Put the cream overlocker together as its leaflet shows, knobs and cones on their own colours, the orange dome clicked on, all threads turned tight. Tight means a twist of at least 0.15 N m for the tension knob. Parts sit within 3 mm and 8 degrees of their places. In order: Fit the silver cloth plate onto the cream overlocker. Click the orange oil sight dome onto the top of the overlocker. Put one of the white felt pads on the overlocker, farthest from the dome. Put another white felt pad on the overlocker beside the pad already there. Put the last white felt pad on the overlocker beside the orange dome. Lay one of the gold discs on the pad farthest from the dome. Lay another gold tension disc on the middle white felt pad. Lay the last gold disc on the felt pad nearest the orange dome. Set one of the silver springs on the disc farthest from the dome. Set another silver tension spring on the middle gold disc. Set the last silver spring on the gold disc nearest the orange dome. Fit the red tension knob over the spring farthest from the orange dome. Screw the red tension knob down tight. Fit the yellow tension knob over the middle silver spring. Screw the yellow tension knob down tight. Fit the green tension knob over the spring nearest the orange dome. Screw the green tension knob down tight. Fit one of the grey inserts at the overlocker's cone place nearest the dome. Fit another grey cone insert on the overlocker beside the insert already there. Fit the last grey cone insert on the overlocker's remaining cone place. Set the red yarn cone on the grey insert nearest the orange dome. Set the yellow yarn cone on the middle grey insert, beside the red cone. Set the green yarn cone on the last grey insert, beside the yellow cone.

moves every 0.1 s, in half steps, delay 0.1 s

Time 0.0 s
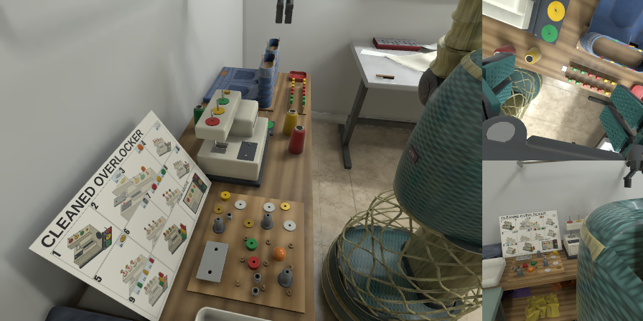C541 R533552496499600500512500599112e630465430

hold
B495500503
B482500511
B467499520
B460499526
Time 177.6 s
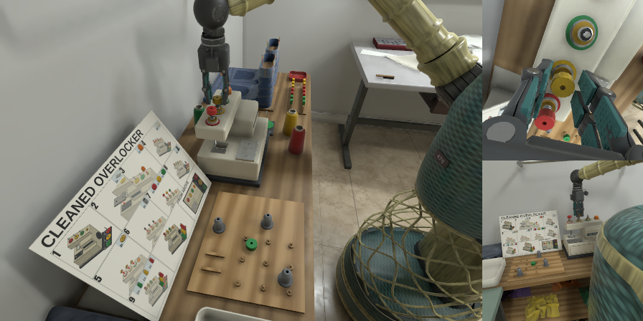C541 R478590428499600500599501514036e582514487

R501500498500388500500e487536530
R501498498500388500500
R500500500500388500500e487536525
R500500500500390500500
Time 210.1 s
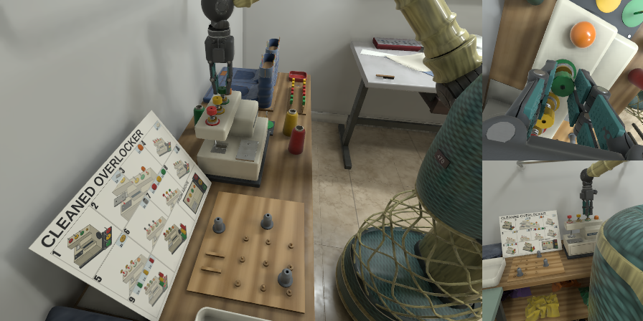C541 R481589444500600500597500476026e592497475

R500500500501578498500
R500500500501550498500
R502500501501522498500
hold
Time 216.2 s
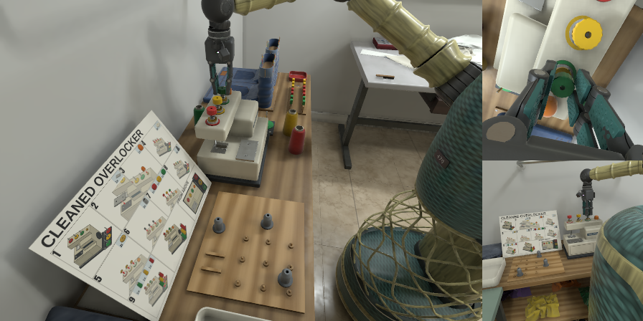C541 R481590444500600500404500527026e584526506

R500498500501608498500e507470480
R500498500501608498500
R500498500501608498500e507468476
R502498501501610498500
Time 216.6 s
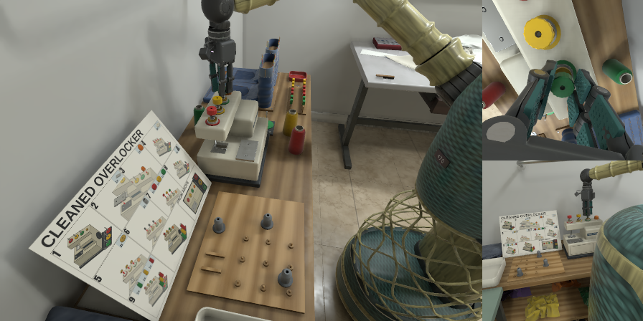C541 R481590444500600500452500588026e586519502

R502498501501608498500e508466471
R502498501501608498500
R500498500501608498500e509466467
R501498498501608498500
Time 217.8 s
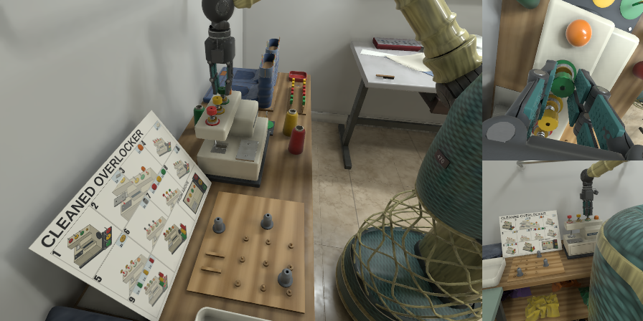C541 R482590444499600499594500466026e592498476

R500498500502578497500e502482452
R500498500503550500500
R500498500500522500500
hold
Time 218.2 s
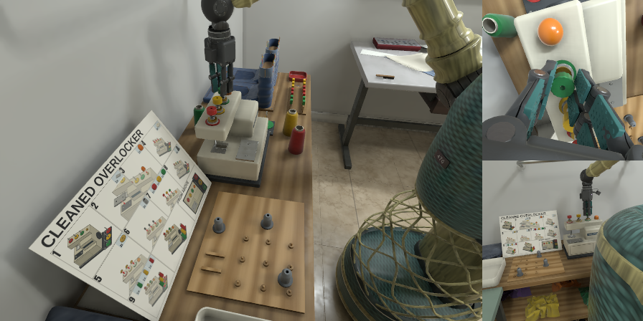C541 R482590444500600500574500432026e593495469

hold
R500498500500494500510
R500498500500482500500
R500498500500446500500e496514534
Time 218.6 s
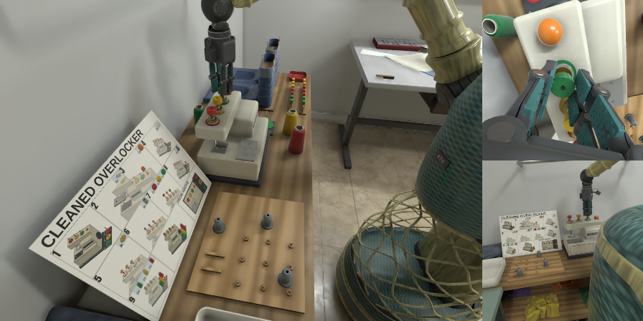C541 R481589444500600500577500436037e593495470

R501500498500408500500
R500500500500390500500e492532563
R500500500500388500500
R500500500500388500500e490536556
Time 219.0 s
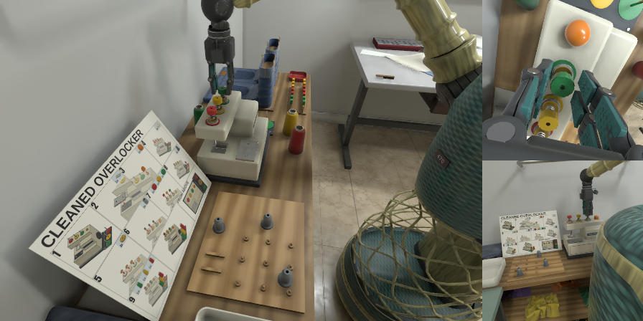C541 R481589444500600500600500505036e591501482

R501500498498390499500
R501500498498390499500e490538549
R500500500500388500500
R500500500500388500500e490540542
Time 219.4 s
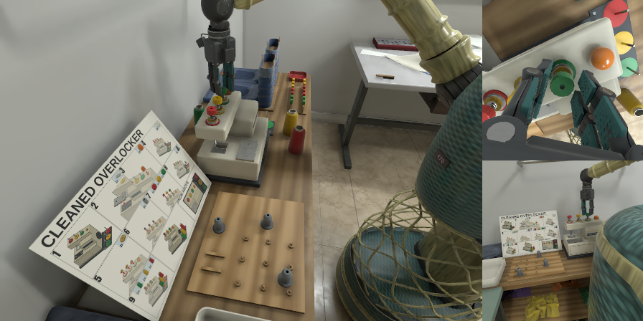C541 R482589444500600500564500577036e589508492

R500500497498388499500
R500500500498388499500e489538536
R501500498500388500500
R501500498500390500500e491536530
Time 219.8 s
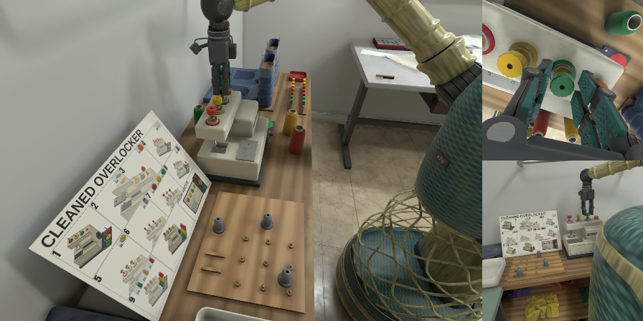C541 R482589444500600500486500599036e587516499

R500500497500390500500
R500500500498388499500e490538528
R501500498498388499500
R500500500500390500500e492532521
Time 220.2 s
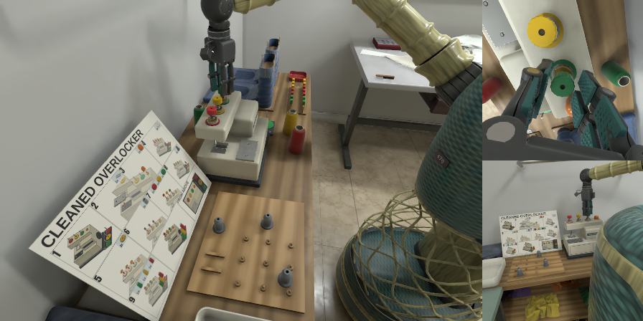C541 R482589444500600500418500557036e585524505

R501500498500392500500
R501500498500394500500e493530517
R500500500500394500500
R500500500498394499500e492528514
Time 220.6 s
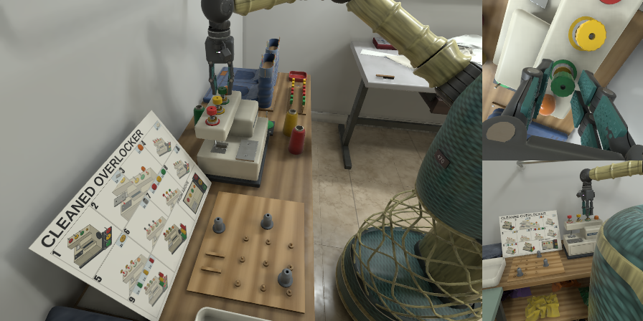C541 R482590444500600501402500481036e583530508

R500498497498394499500
R501498498500394500500e494528513
R500500500499394502500
R500500500500394500500e494528513
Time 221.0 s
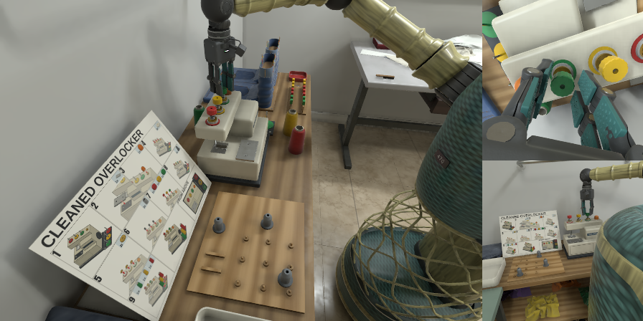C541 R482589444500600500444500417036e581536511

R500500500500394500500
R500500497500404500500
R501500498500422500500e494520505
R501500498500450500500
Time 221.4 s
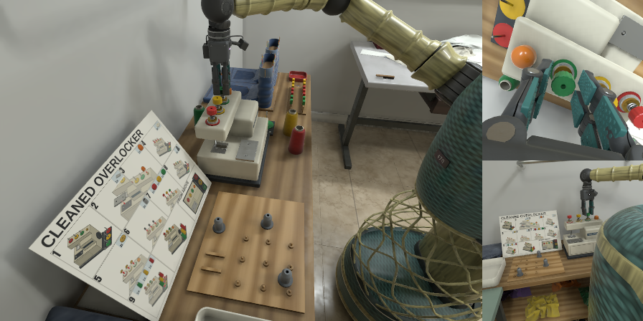C541 R482589444500600500510500401036e580540512

R500500500500478500500
hold
R501498498
hold
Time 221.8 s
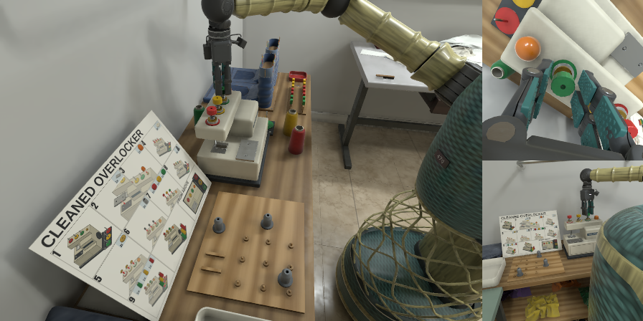C541 R482589444500600500520500402036e580541513

R500500500500500500485
hold
hold
hold
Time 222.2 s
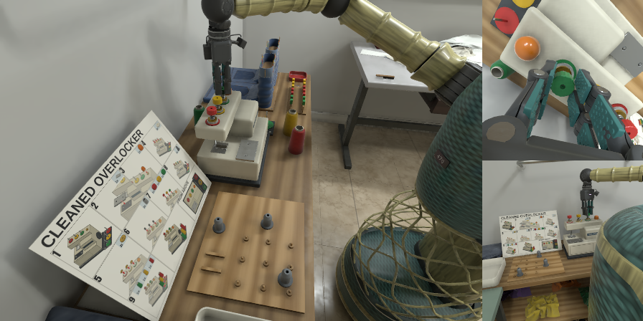C541 R482589444500600500520500402027e580541513

R500500500500512500500
R500500500500536500494
R500500500500564500500
R500500500500588500500e505482493
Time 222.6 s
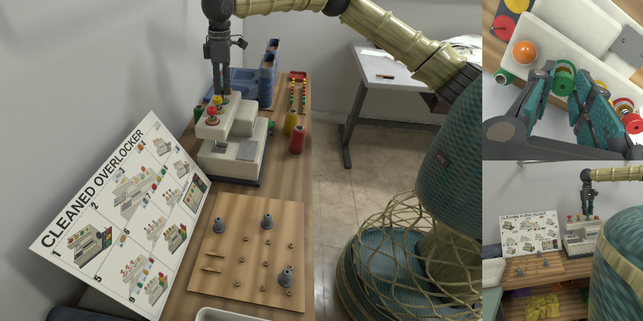C541 R482589444500600500495500400026e581539512

R500500500500602500500
R500500500500608500500e506478492
R500500500500610500500
R500500500501610498500e505478489
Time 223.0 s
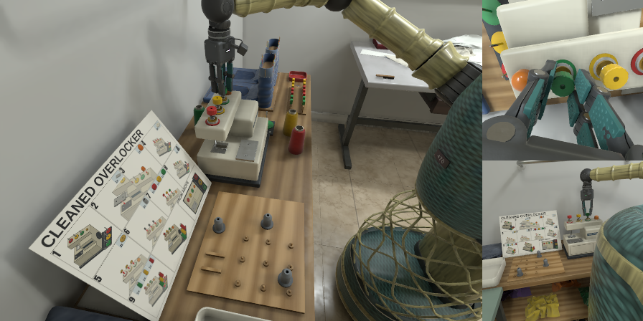C541 R482589444500600500426500433026e582534510

R500500500501608498500
R500500500501608498500e508474486
R500500500501608498500
R500500500501608498500e507472483
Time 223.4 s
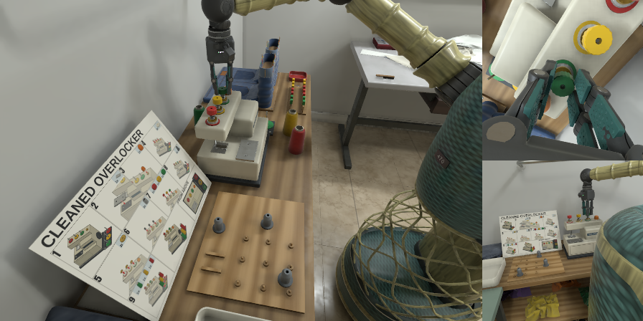C541 R482590444500600500400500506026e584528508

R500500500501608498500
R500500500501610498500e507470480
R500500500501610498500
R500500500501608498500e507468476
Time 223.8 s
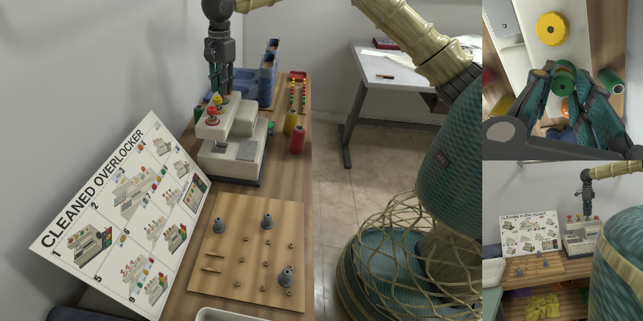C541 R482590444500600500436500577026e585522504

R500500500501608498500
R500500500501608498500e508468474
R500500500503608500500
R500500500503608500500e507466469
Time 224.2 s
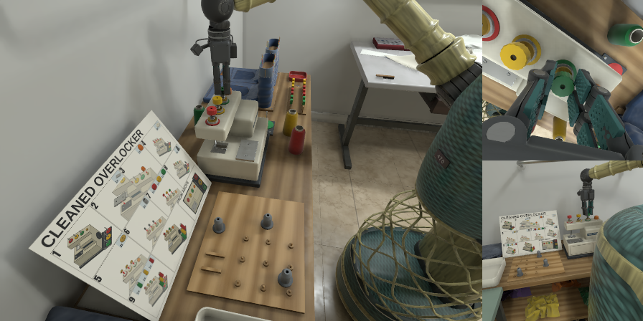C541 R482590444500600499510501599026e587514498

R500500500503610500500
R500500500501610498500e508466461
R500500500501608498500
R500500500503608500500e508466454
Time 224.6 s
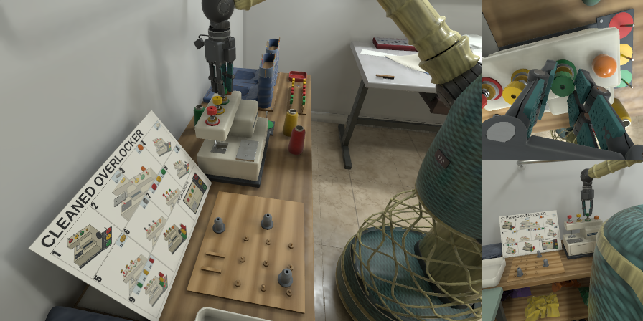C541 R482590444500600499579501561026e590507491

R500500500504608498500
R500500500501608498500e507466449
R500500500501608498500
R500500500501608498500e506468443
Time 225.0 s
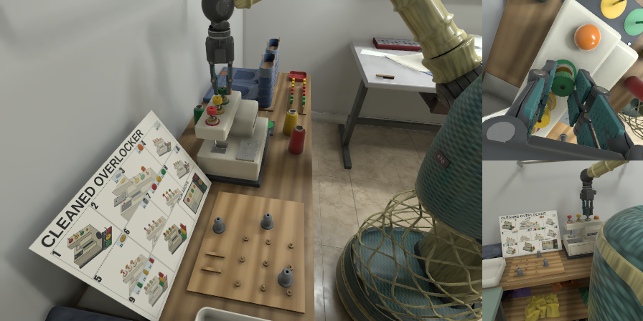C541 R481590444500600499599500486026e592500480

R500500500501598498500
R500500500501578498500e504482456
R502500501501550498500
R502500501501522498500
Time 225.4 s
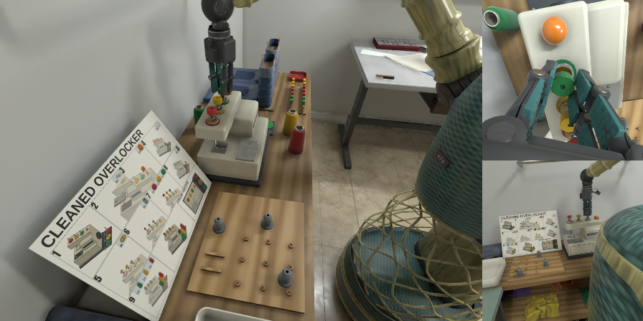C541 R481590444500600499575500434026e593495471

hold
hold
R500500500501494498510
R500500500501482498500
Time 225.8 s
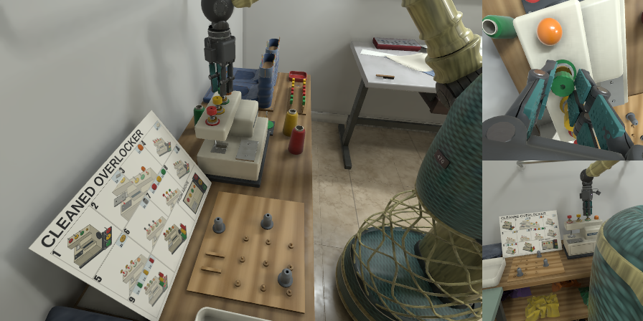C541 R481590444500600500574500433031e593495471

R500500500500444500500e496514534
R501498498500408500500
R502500501500392500500e494532561
R500500500500388500500
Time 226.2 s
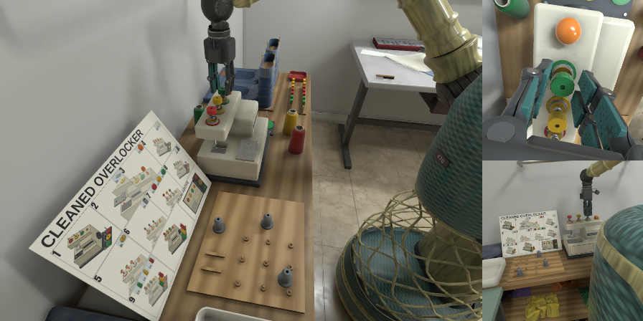C541 R482589444500600501599500484036e591500480

R498500499498388499500e491538558
R501500498498388499500
R501500498498388499500e490538549
R501500498499390502500
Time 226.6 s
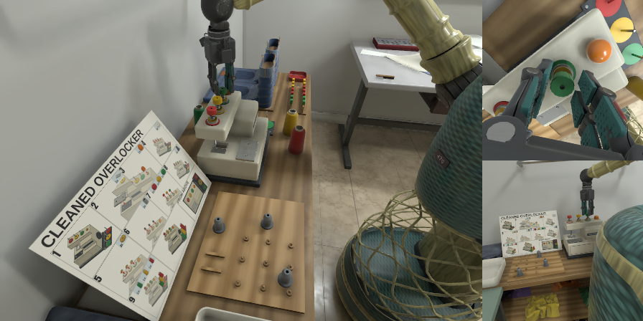C541 R482590444500600500578499563036e589507491

R500500500499390502500e490538542
R501500498500388500500
R498500499500388500500e489538534
R498500499498388499500
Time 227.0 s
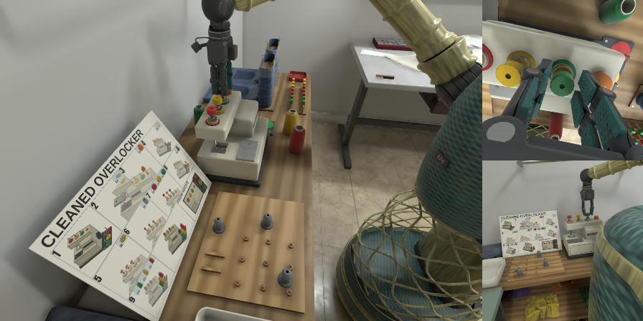C541 R481590444500600500507500600036e587515499

R500500500498388499500e489538529
R501500498500390500500
R501500498500392500500e491534523
R501500498500392500500
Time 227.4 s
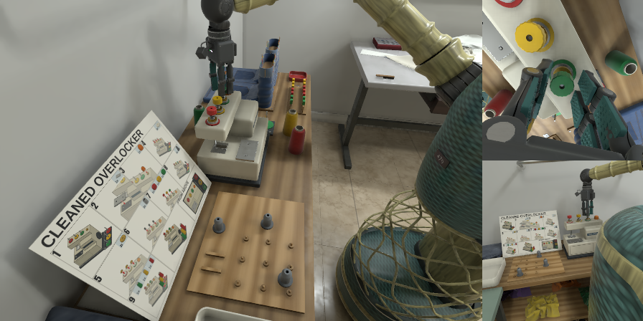C541 R482590444500600500432500573036e585523504

R500500500500394500500e491532520
R501500498500394500500
R501500498500394500500e491530516
R500500500500394500500
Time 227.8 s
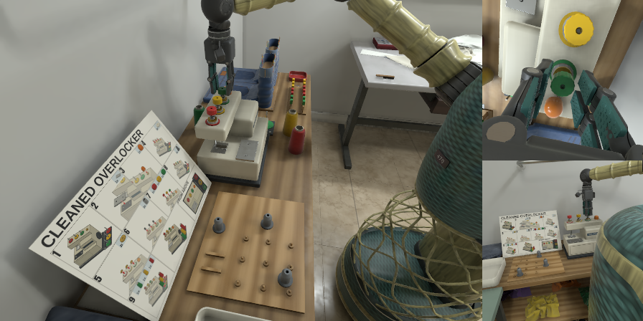C541 R482590444500600500400500503036e583529508

R500500500498394499500e492530514
R500500500500394500500
R501500498500394500500e492528511
R501500498500394500500
